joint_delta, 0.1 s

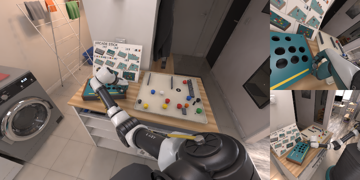R joints 42 -1 70 -38 -102 73, 565 -328 76, 0 0 -100, 12 -99 0, 17, tips 14 32 124, 24 63 125, 6 64 125, -9 40 58, -22 40 52. Torso joints 364. Base. Head -38 42. Camera 73 -55 611, 57 -46 -69, -61 -79 2

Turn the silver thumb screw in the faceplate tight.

R431527637600583255507t500496500i499503500m500503500r500500500l500500500
